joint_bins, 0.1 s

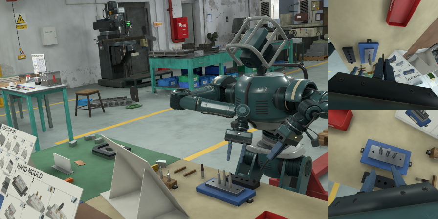R joints 95 4 -99 119 -119 88 88, 352 68 126, 49 10 -87, 46 -87 16, 43. L joints 66 87 -58 122 104 -62 119, 423 286 209, 39 -47 -79, 91 5 42, 5. Torso joints 379. Base. Camera 1513 945 703, -65 -72 -23, -73 68 -9

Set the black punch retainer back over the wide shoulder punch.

128 128 130 124 143 124 98 147 128 128 128 128 128 128 128 0 128 128 128 128
